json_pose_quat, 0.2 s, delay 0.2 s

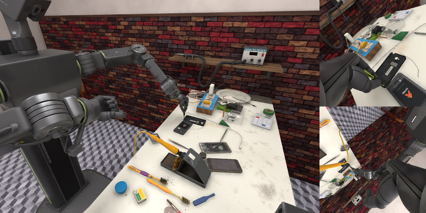R 485 -6 317, 60 76 -24, -79 54 -29, 16, tips 14 20 91, 14 59 92, 5 37 62, -8 34 56, -18 33 50. L 514 483 83, 14 0 -99, -37 -93 -5, 0, tips 15 -29 104, 14 -46 106, 5 -38 53, -8 -34 48, -17 -32 45. Camera 762 -319 558, -40 78 -48, 89 46 0
{"right": {"position": [0.485, -0.006, 0.317], "rotation": [0.590, -0.444, 0.648, 0.184], "gripper": 0.016, "thumb": [0.014, 0.020, 0.091], "index": [0.014, 0.059, 0.092], "middle": [0.005, 0.037, 0.062], "ring": [-0.008, 0.034, 0.056], "little": [-0.018, 0.033, 0.050]}, "left": {"position": [0.514, 0.483, 0.083], "rotation": [0.011, -0.979, 0.190, -0.070], "gripper": 0.000, "thumb": [0.015, -0.029, 0.104], "index": [0.014, -0.046, 0.106], "middle": [0.005, -0.038, 0.053], "ring": [-0.008, -0.034, 0.048], "little": [-0.017, -0.032, 0.045]}}

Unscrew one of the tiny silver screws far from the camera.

{"right": {"position": [0.485, -0.005, 0.317], "gripper": 0.015, "thumb": [0.014, 0.019, 0.091], "index": [0.015, 0.059, 0.092], "middle": [0.005, 0.036, 0.062], "ring": [-0.008, 0.034, 0.055]}, "left": {"position": [0.516, 0.486, 0.083], "rotation": [-0.016, -0.794, 0.604, -0.069], "thumb": [0.016, -0.049, 0.096], "index": [0.018, -0.025, 0.096]}}
